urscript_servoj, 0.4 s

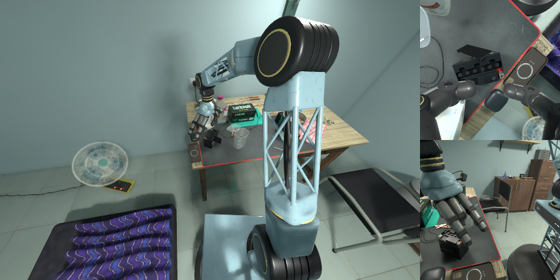R joints -7 30 20 95 -10 66 -108, 654 233 906, -15 -6 -99, -74 67 7, 37, tips 0 -31 158, 30 125 157, 0 29 160, -30 125 157. Torso joints 348. Base. Head 2 48. Camera 19 206 1498, 67 2 -74, 3 -100 0
servoj([-0.1237, 0.5275, 0.3420, 1.6642, -0.1762, 1.1508, -1.8843])
rq_move(193)
set_thumb([0.000, -0.031, 0.158])
set_index([0.030, 0.125, 0.157])
set_middle([0.000, 0.029, 0.160])
set_ring([-0.030, 0.125, 0.157])
set_torso([0.348])
set_base([0.000, 0.000, 0.0000])
set_head([0.0339, 0.8392])

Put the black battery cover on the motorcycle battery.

servoj([-0.0687, 0.5353, 0.3004, 1.6498, 0.0302, 1.2054, -1.6262])
rq_move(188)
set_thumb([0.000, -0.033, 0.158])
set_middle([0.000, 0.031, 0.160])
set_ring([-0.030, 0.125, 0.156])
set_base([0.000, 0.000, 0.0002])
set_head([0.0353, 0.8392])
